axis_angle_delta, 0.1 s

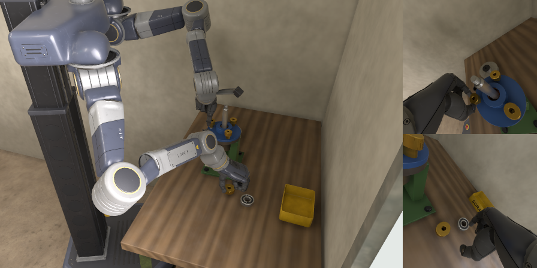R 459 -248 72, 0 -1 -100, 100 0 0, 32, tips 15 14 124, 15 79 125, 6 43 74, -10 40 66, -21 39 59. L 406 -13 191, -1 1 -100, -19 -98 -1, 6, tips 13 -33 124, 16 -62 125, 6 -45 62, -10 -42 56, -22 -41 51. Base. Camera 249 -970 821, 11 81 -58, 99 -12 2

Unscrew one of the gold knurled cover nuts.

right position: 0.0 0.0 0.0; rotation: -0.61 0.79 -0.03 0.1; thumb: 0.0 0.0 0.0; middle: 0.0 0.0 0.0; ring: 0.0 0.0 0.0; little: 0.0 0.0 -0.1
left position: 0.8 -0.2 0.1; rotation: -0.28 -0.22 -0.93 2.9; gripper: 0.0; thumb: 0.6 -0.6 -0.2; index: 0.1 0.6 -0.2; ring: 0.0 0.0 0.0; little: 0.1 0.1 0.0
base: 0.0 0.0 0.0
